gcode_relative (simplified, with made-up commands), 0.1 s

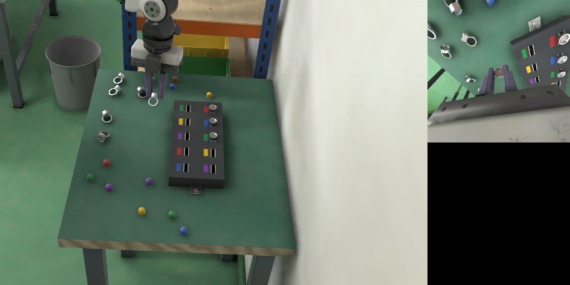R 731 96 872, -4 -11 -99, 91 -41 1, 19. Camera 577 -927 1701, 21 69 -69, 97 -22 8

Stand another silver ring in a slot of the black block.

G91 G1 X10.8 Y-18.1 Z1.1 A4.6 B-3.3 C-7.0 S18.3
